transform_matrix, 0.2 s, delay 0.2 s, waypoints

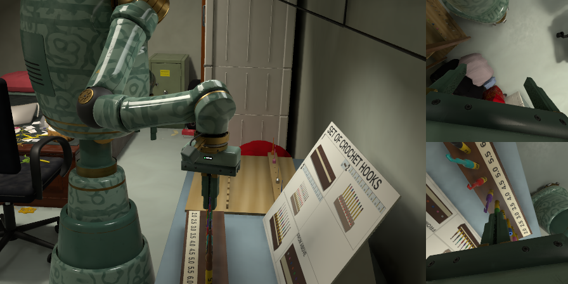R -37 -622 140, 0 0 -100, -60 80 0, 3. L 300 211 20, 0 0 -100, 0 100 0, 110. Base. Camera -597 -1326 566, 59 74 -31, 78 -62 2
right matrix: -0.798 -0.603 0.002 -0.037 -0.603 0.798 0.005 -0.622 -0.004 0.003 -1.000 0.140; gripper: 0.003
left matrix: -1.000 0.000 -0.001 0.300 0.000 1.000 0.001 0.211 0.001 0.001 -1.000 0.020; gripper: 0.110
base: 0.000 0.000 0.000

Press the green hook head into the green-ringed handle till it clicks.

right matrix: -0.798 -0.603 0.005 -0.037 -0.603 0.798 0.005 -0.622 -0.007 0.001 -1.000 0.137; gripper: 0.017
base: 0.000 0.000 0.001
